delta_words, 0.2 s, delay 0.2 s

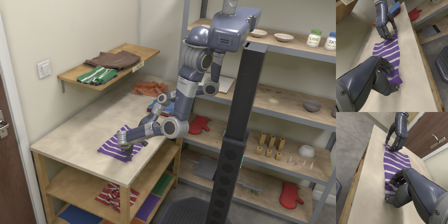R -52 1015 1442, -7 100 0, -73 -5 -68, 39, tips 15 20 124, 21 74 125, 4 74 125, -13 74 122, -28 76 109. L -142 1015 1232, -4 100 5, -2 5 -100, 40, tips 15 -20 124, 21 -74 125, 4 -74 125, -12 -75 121, -28 -76 109. Base. Camera 1837, 4 50 86, 100 -7 0

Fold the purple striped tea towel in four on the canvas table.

R right 4 away 3 tipaway 0 open 1t500500500m500500500r500501500l500501500 L up 1 near 5 open 1t500500500i500500500m500500500r500500500l500500500 B500500500
